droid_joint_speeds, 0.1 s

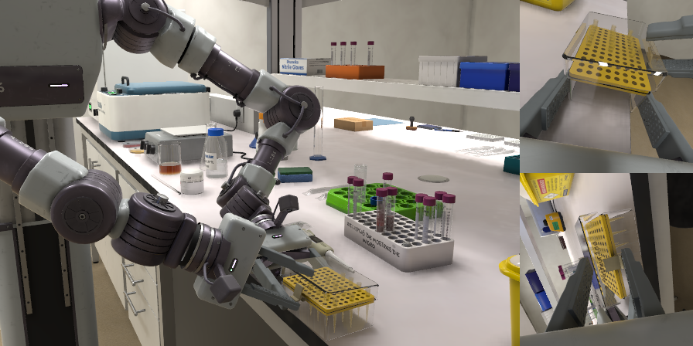R joints 73 -9 -122 60 6 3 -10, 550 306 953, 21 87 -45, 2 -47 -88, 38. L joints 21 61 -88 109 61 -30 -130, 504 345 918, 95 4 -30, 4 -100 0, 82. Torso joints 827. Camera 1118 -27 1269, -88 42 -23, 43 90 -1

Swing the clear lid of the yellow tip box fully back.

[0.05, 0.01, 0.02, 0.06, -0.03, -0.03, 0.02, 0.71, 0.00, 0.00, 0.00, 0.00, 0.00, 0.00, 0.00, 0.25, 0.000]
